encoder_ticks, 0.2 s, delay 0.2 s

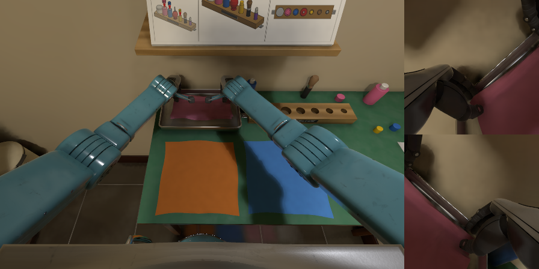R joints 54 0 -44 42 -3 -41 47, 687 -90 793, 21 0 -98, 98 -1 21, 23, tips 15 28 124, 21 66 125, 4 66 125. L joints 53 0 -39 43 -3 -40 40, 689 102 793, 21 0 -98, -98 1 -21, 23, tips 15 -28 124, 21 -66 125, 4 -66 125. Torso joints 319. Base. Head 0 57. Camera 134 0 1361, 54 0 -84, 0 -100 0
2662,2044,1548,2522,2015,1586,2578,23,15,28,124,21,66,125,4,66,125,2646,2048,1608,2533,2015,1597,2508,23,15,-28,124,21,-66,125,4,-66,125,319,0,0,2048,2048,2700

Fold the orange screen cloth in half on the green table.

2643,2070,1552,2614,2012,1536,2575,29,15,26,124,21,68,125,4,68,125,2625,2071,1612,2623,2011,1548,2505,27,16,-27,124,21,-68,125,4,-68,125,319,0,0,2048,2049,2700
